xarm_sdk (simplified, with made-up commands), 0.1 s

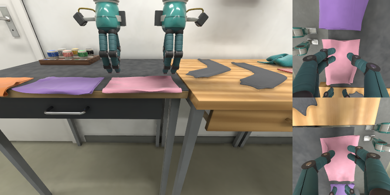R 537 -65 861, 1 2 -100, -100 -3 -1, 31, tips 0 -25 146, 12 23 147, -12 23 147. L 541 94 861, 2 0 -100, 100 0 2, 28, tips 0 23 146, 12 -22 147, -12 -22 146. Base. Head 0 29. Camera 188 0 944, 88 0 -48, 0 -100 0
right.set_servo_cartesian([536.9, -65.0, 860.6, -179.2, 1.0, -88.2])
right.set_gripper_position(209)
right.move_thumb(0.0, -24.7, 145.9)
right.move_index(11.5, 23.5, 147.0)
right.move_middle(-11.5, 23.3, 146.7)
left.set_servo_cartesian([541.3, 93.6, 861.0, 179.1, 0.3, 89.9])
left.set_gripper_position(187)
left.move_thumb(0.0, 23.1, 145.6)
left.move_index(11.5, -22.0, 146.9)
left.move_middle(-11.5, -21.7, 146.4)
base.move(0.0, 0.0, 0.0)
head.move(0.0, 28.6)

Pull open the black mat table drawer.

right.set_servo_cartesian([532.9, -65.0, 865.6, -179.3, 1.0, -88.1])
right.set_gripper_position(239)
right.move_thumb(0.0, -26.9, 145.9)
right.move_index(11.5, 25.9, 147.0)
right.move_middle(-11.5, 25.7, 146.7)
left.set_servo_cartesian([537.2, 94.6, 866.0, 179.2, 0.3, 89.9])
left.set_gripper_position(214)
left.move_thumb(0.0, 24.8, 145.6)
left.move_index(11.5, -23.9, 146.8)
left.move_middle(-11.5, -24.3, 146.3)
base.move(-0.1, 0.0, 0.0)
head.move(-0.1, 28.6)
